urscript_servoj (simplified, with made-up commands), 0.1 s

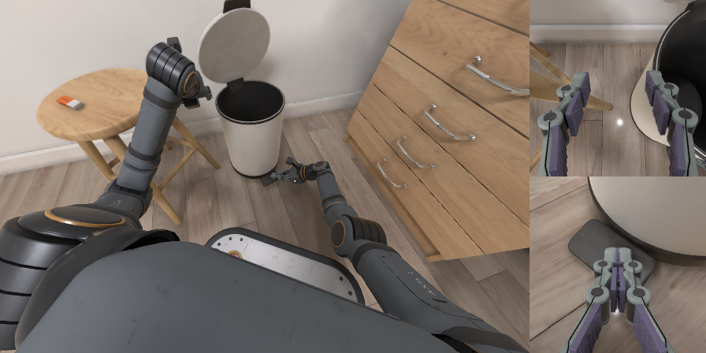R joints 38 -15 27 47 -64 78, 552 118 35, 3 80 -59, 100 -3 1, 0. L joints 22 39 129 15 -111 -135, 517 379 403, 60 39 -70, 57 -82 3, 55. Torso joints 13. Camera 118 23 733, 50 17 -85, 32 -95 0
right: servoj([0.6643, -0.2562, 0.4714, 0.8211, -1.1088, 1.3687])
right: rq_move(255)
left: servoj([0.3876, 0.6808, 2.2592, 0.2679, -1.9403, -2.3623])
left: rq_move(123)
set_torso([0.013])

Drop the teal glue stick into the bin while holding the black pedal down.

right: servoj([0.6706, -0.2538, 0.4973, 0.8147, -1.1630, 1.3755])
right: rq_move(254)
left: servoj([0.3833, 0.6895, 2.2612, 0.2750, -1.9382, -2.3552])
